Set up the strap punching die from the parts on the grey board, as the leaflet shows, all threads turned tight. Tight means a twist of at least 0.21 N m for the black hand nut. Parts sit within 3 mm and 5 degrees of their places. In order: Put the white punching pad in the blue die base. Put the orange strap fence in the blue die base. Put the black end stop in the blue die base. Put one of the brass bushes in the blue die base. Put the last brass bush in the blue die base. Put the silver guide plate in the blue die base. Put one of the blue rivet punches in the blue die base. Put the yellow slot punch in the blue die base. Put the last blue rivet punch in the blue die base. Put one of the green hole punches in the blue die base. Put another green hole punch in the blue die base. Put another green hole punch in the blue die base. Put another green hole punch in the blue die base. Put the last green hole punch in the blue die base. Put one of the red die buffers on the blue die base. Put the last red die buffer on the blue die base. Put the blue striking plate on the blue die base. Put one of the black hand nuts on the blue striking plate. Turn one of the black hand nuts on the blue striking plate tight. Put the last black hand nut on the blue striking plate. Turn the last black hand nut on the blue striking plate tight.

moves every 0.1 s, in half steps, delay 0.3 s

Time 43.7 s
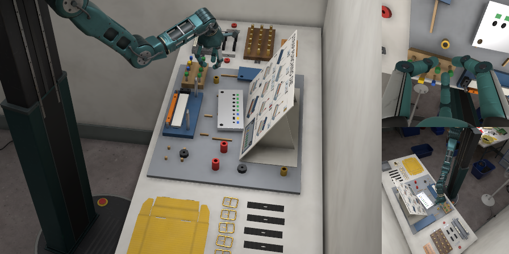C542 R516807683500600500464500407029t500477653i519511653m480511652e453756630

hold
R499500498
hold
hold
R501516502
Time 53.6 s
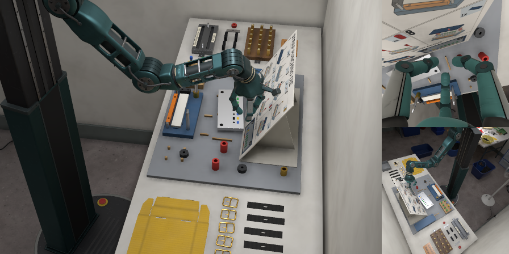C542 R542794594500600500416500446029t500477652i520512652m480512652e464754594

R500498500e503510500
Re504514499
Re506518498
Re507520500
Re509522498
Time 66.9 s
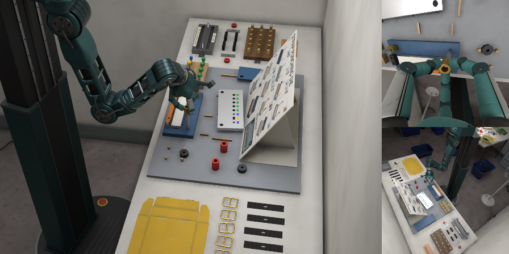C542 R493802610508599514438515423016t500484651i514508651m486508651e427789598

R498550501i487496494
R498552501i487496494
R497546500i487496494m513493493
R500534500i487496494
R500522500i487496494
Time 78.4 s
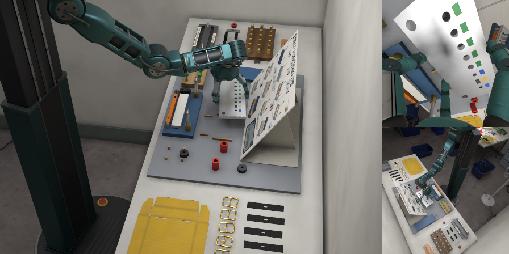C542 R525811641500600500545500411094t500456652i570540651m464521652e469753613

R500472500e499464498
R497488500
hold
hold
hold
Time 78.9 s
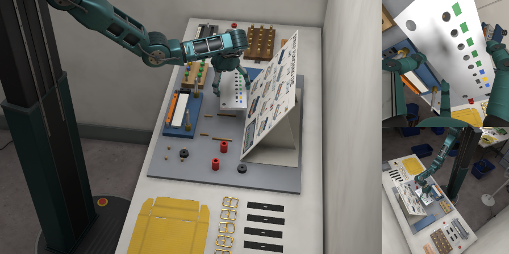C542 R526802640500600500545500411094t500457652i570540651m464521652e469742612

hold
R498488471497500487500
R498482438493500475500
R493478412490502467500
R493474402489502463500
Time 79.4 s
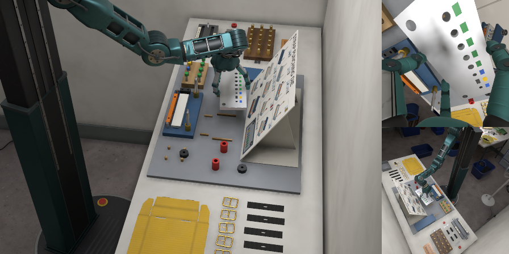C542 R525802641500600500545500411094t500457652i570540651m464521652e468742612

R495472395490502460500
R497472397490502460500
R497472397488502459500
R498474398488502459500
R494476396488500461500
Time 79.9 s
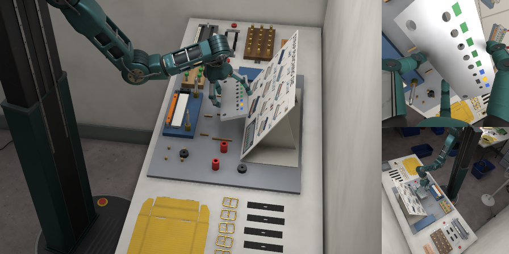C542 R525797617529595492541480411094t500457652i570540651m464521652e452755603

R491476396485498464500
R487478397481496469500
R483480399478494474500
R477484401473492481500
R472486401467490490500
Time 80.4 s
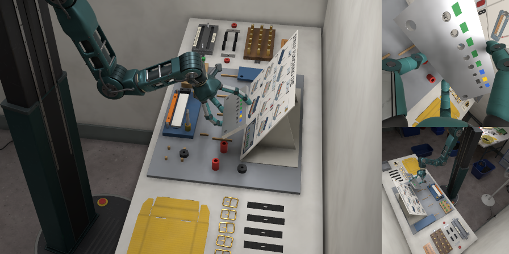C542 R525791588561577483530458414094t500457652i570540651m464521652e435762596

R464488404463488498500
R457490407459486506500
R454494417455486514500
R454494424455486520500
R454496430457486523500
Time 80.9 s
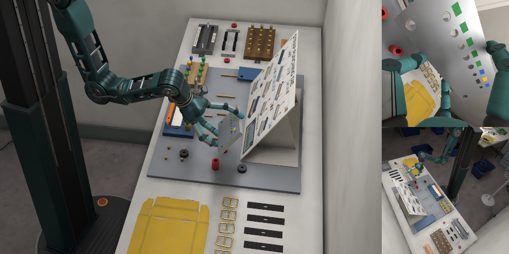C542 R519787560573562471530433432094t500456652i570540651m464521652e427764593

R454496430458486524500
R455496431459486526500
R452496431461486528500
R452498434461486528500
R450498438462486529500
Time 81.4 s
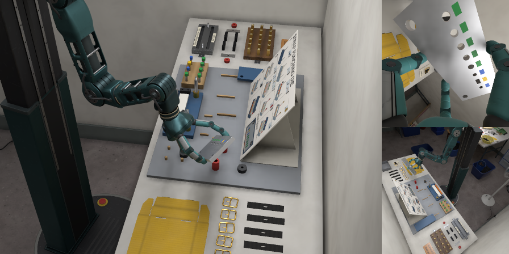C542 R506786538567561457552420468094t500456652i570540651m465520652e426764591

R446496446467484533500
R443496453473482533500
R439496463477480535500
R437496473480478536500
R433498486487478535500
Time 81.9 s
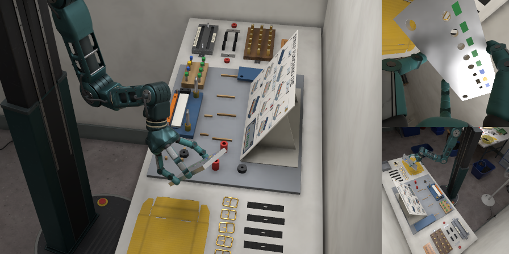C542 R492786520557561445575434505094t500457652i570541651m465520652e424764590

R432498497492478536500
R434496505498476534500
R433498514504474535500
R433498518506474534500
R433500521507474532500
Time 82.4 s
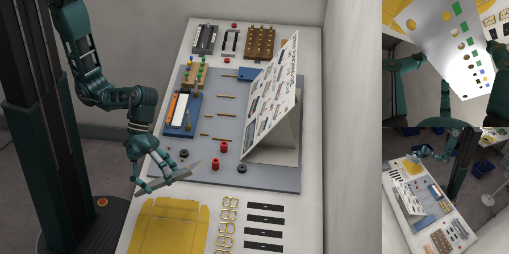C542 R474787513546571446589466531093t500457652i571541651m465520652e419765592

R431498522509472531500
R431498522510470530500
R433498521512470529500
R433500521512470529500
R433500521512470526500
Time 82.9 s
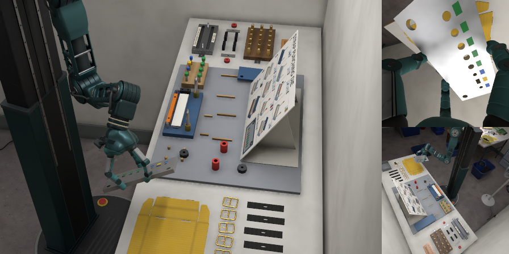C542 R455787519533586461584492553093t500457652i571541651m465520652e414766596

R433500521514468525500
R435498520517468525500
R433500521518468524500
R433500521517466522500
R436500519517468519500
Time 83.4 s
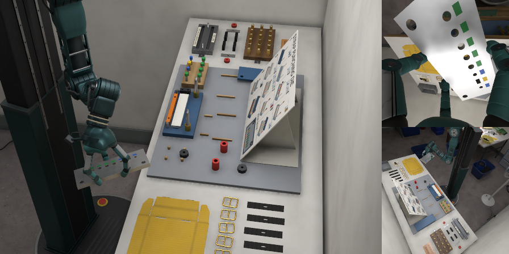C542 R436788525518596479565504576093t500458652i571541651m465520652e410766601

R448498515515474516500
R466498511511482511500
R482498506506490505500
hold
R500496500501500502500
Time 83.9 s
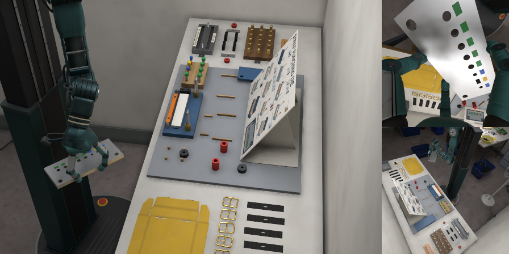C542 R419789530503600497540502592093t500458652i571541651m465520652e409766603

hold
R501496502501502502500
B494500506
R500496500501500502500 B484500515
B472499527
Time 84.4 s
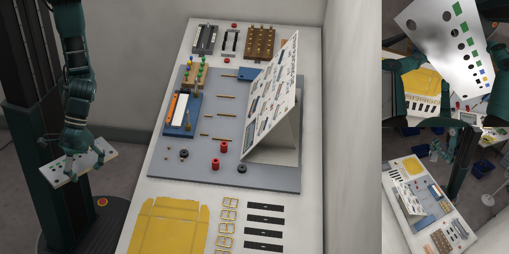C542 R417789531501600500535500594093t500458652i571541651m465520652e409766603

B462499537
R490494507 B453498545
B445497552
B439497557
B436497559
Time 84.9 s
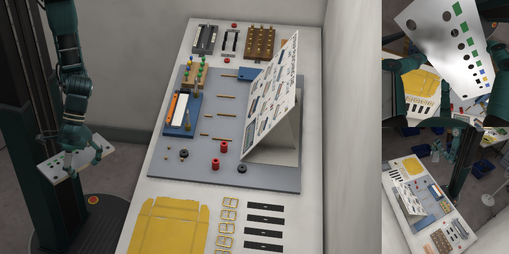C542 R413790536500600500529500596093t500458652i571541651m465520652e400766608

R499496498 B435496561
B436496561
B438497557
B443497552
B450498548
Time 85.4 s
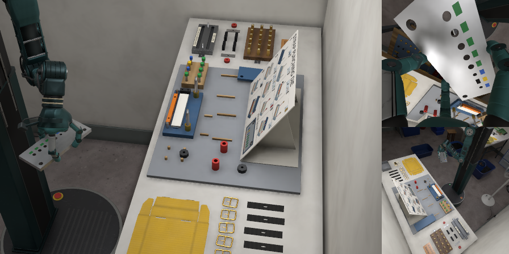C542 R396789553500600500507500600093t500458652i571541651m465520652e368766619

B459498539
B468499529
B479499519
R504498499 B491499508
B500499506
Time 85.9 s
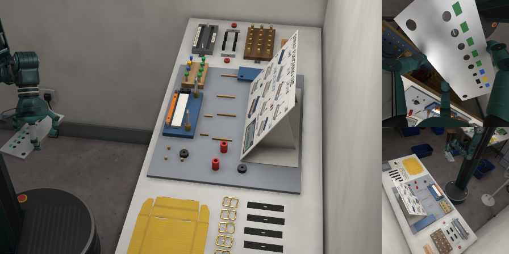C542 R378789564501600500488500599093t500458652i571541651m465520652e338766624

B507499513
B512500527
R504496502501500502500 B516500540
B520500550
R500496503 B524501558
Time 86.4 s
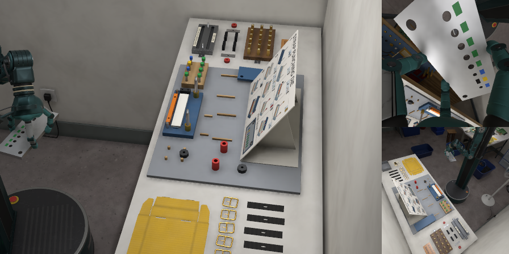C542 R376789566500600500483500599093t500458652i571541651m465520652e333766624

B528501567
B531502573
B532502578
B533502580
B534503581
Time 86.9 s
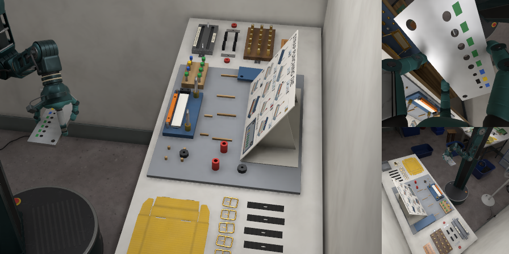C542 R397789581500600500465500594093t500458652i571541651m465520652e344766630

R497496502 B534503581
B533503577
B531503572
B529502567
B525502558
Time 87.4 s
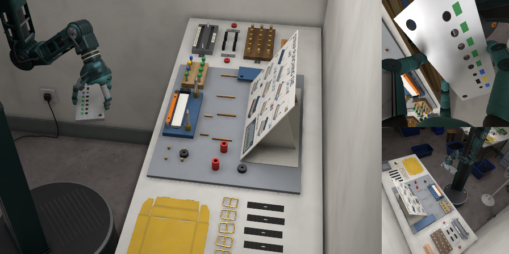C542 R423789612500600500439500580093t500458652i571541651m465520652e358766643

B522502549
B517501539
B512501527
B508501516
R498496494
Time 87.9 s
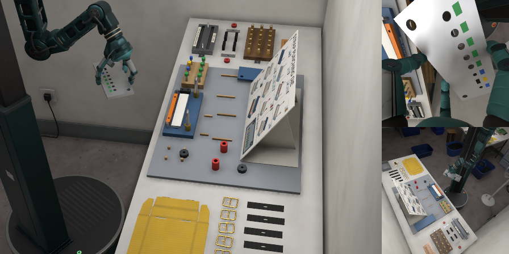C542 R436790642500600500422500563093t500458652i571541651m465520652e366766656

B506501492
B514500478
B525500462
B533499450
R508498507 B540498440
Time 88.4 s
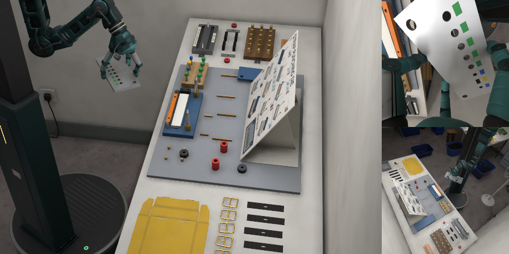C542 R438790649500600500419500559093t500458652i571541651m465520652e368766660

B546498432
B549497427
B551497423
B550497424
B548497429
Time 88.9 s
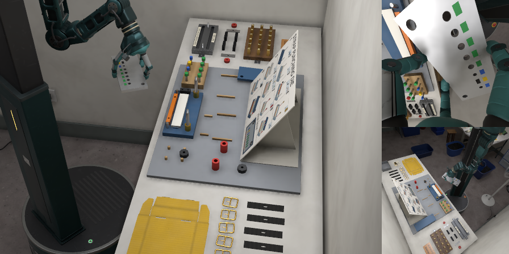C542 R451789648500600500431500573093t500458652i571541651m465520652e383766672

B543497435
B538498444
B529498456
B521499469
B511499484
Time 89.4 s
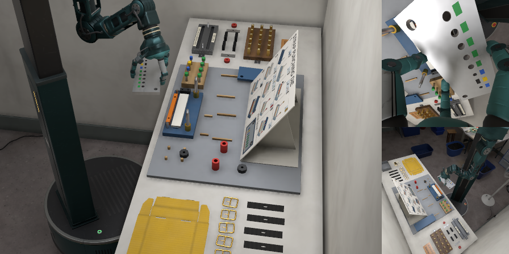C542 R467790641500600500453500589093t500458652i571541651m465520652e409766682

R496494501
hold
hold
hold
hold
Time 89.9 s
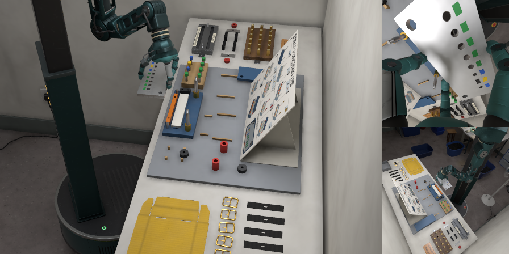C542 R473790637500600500463500593093t500458652i571541651m465520652e419766684

hold
hold
hold
hold
R528504494
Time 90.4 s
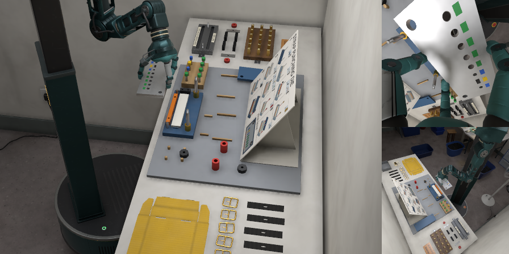C542 R473789637500600500463500593093t500458652i571541651m465520652e418766684

R559516485503502500500
R583524480503504500500
R590526479502504499500
R575520483502504499500
R550512489
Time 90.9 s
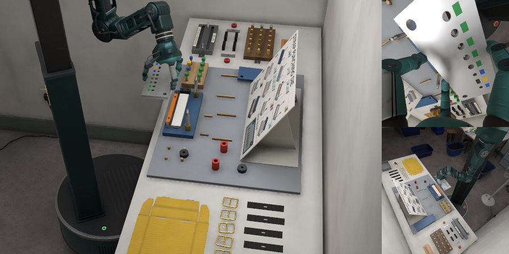C542 R479791636501600501463499593093t500458652i571541651m465520652e423766681

R524504495
hold
hold
hold
hold
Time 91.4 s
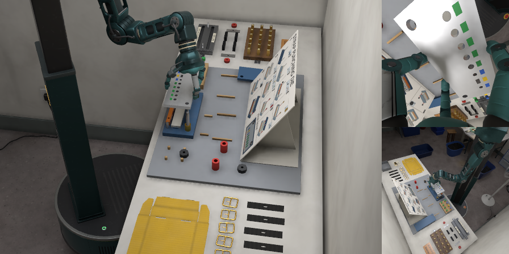C542 R496797631501600502466498594093t500458652i571541651m465520652e435764675

R500506500502500499500
R500516500
R500518500
R500518500
R498518501
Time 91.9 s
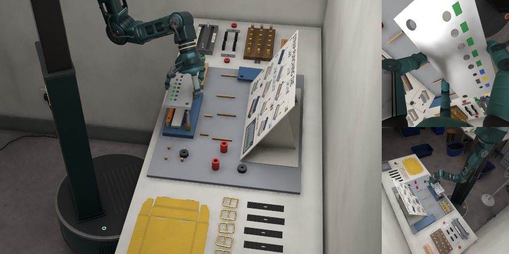C542 R496798631502600502466499594093t500458652i571541651m465520652e434764676

R498520501
R500528500
R500536500
R498542501
R498544501
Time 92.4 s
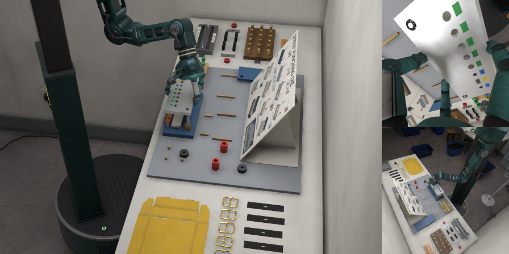C542 R496804631502600502466499594093t500458652i571541651m465520652e432765676

R500536500
R500524500
R500510500
hold
hold
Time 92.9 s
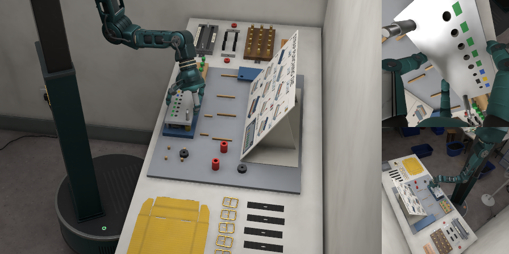C542 R496816631502600502466498594093t500458652i571541651m465520652e431765677

hold
R498500501t500505500i461478504m516491496
Rt500487504i477487506m496502504
Rt500467502i495497503m476514503
Rt500464500i502501501m468518500
Rt500474497m467519495
Rt500487498i503502500m480512496
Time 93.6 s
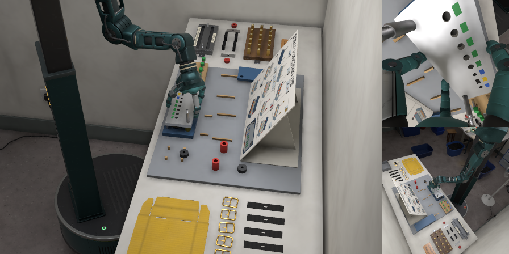C542 R496818631502600502466499594099t500451655i570540652m462522654e430765677

Rt500493498m492505498
R500500500t500496499i499500500
Rt500499500
Rt500501500
Ri499499500
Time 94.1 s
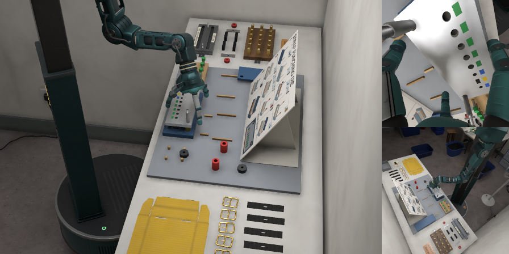C542 R496818631502600502466498594148t500416653i574543652m427542652e431765677

Ri499499501
hold
hold
R496484501
R491470502t500503500m503498500
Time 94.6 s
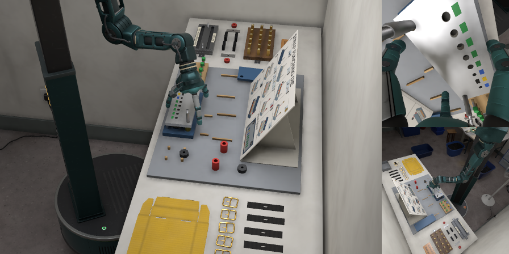C542 R496818631502600503466498594148t500417652i573542652m427542652e431765677

R495468504t500509500i501500500m508495500
R501470504500498500500t500512500m511494500
R504470505t500510500m511494500
R504472505500498500500t500507500m511494500
R504472505500498500500t500505500m511494500
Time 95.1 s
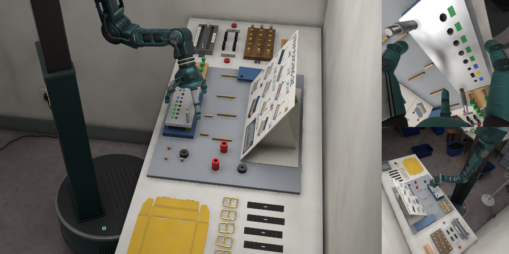C542 R495812632502600502466498594142t500423653i572542653m433539652e430765678

R504472505500496500500t500504500m511494500
R509478511500494500500t500504500m511494500
R512484519500490500500t500505500m511494500
R513486523500488500500t500505500m511494500
R515486523500488500500t500505500m511494500
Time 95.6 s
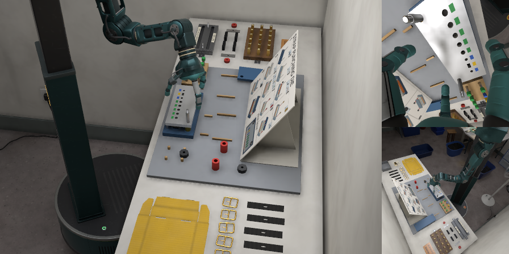C542 R496804633502600502463499593123t500434653i573542653m449529652e431765677

R515488523500488500500t500505500m510494500
R514488525500488500500t500505500m510494500
R513490527500486500500t500505500m510494500
R512490529500484500500t500505500m510494500
R509492531500482500500t500506500m510494500
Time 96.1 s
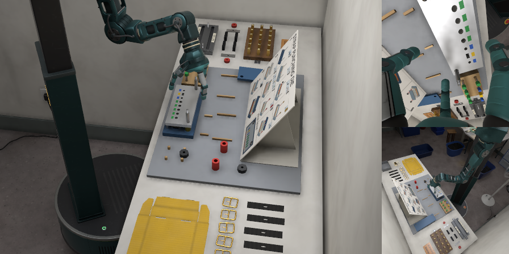C542 R500801640502600502453499588106t500441653i573542653m465520652e433765678

R508494534500482500500t500506500m510494500
R507494532500484500500t500505500m509495500
R506494534500484500500t500508500m505497500
R503496533500482500500t500511500m503498500
R500498533500482500500t500512500
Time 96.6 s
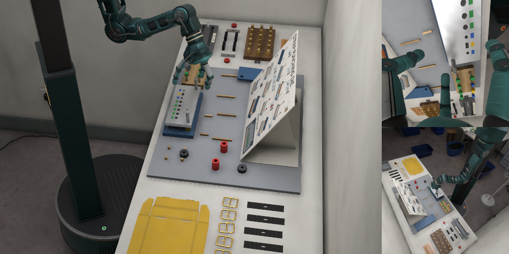C542 R503798648502600502439500580089t500450653i573542653m479512653e433765679

R496498534499482498500t500512500
R491498534499482498500t500512500
R488498534500482500500t500513500
R490498533500482500500t500513500
R491500534500482500500t500502499i495497501m504498498
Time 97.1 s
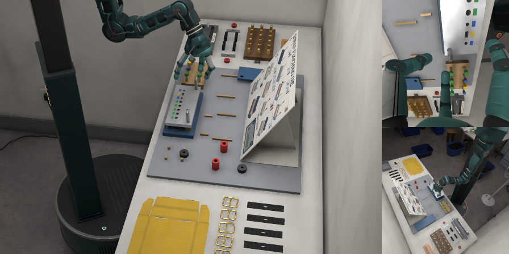C542 R503798657502600501427501568075t500466653i573542653m484509653e430765681

R490500533500482500500t500508496i481489504m514492493
R490500533500482500500t500504500i496498500m500500501
R490500533501482502500t500503501i497498498m496502502
R490500533500482500500t500501502i497499497
R487500533500482500500i494496499
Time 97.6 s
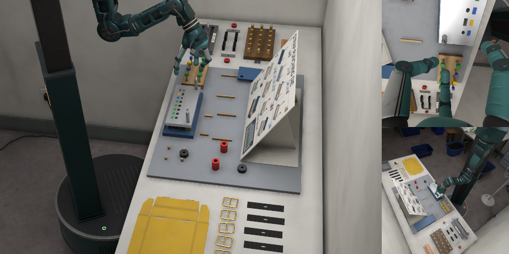C542 R500797666502600501416501554053t500480651i563536655m491505649e425766683

R487500533500482500500i491495499
R489500531500482500500i490494500
R490502530500484500500i490494500
R491502527498486501500i490494500
R491500527498486501500i490494500
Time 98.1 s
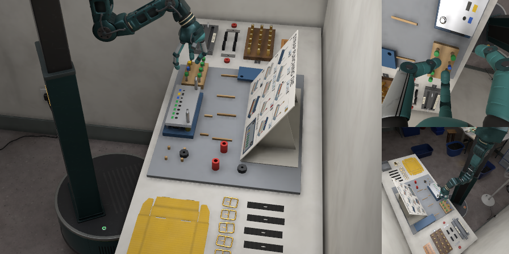C542 R497797676501600500408501539051t500482652i556532653m484509653e420766684

R491502527501484502500i490494500
R489502526501486502500i490494500
R490504523500488500500i490494500
R495508516500490500500i489494500
R497512510i489494500
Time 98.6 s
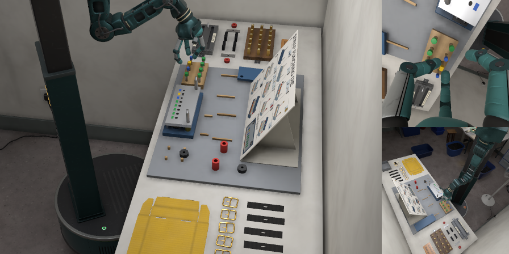C542 R494798683500600500403500525039t500482652i541524653m484509653e417766683

R498512507500496500500i489494500
R498512507i489494500
R498514507500496500500i489494500
R499512506t500506497i493496497m508496496
R500508503t500513494i486492492m517490491
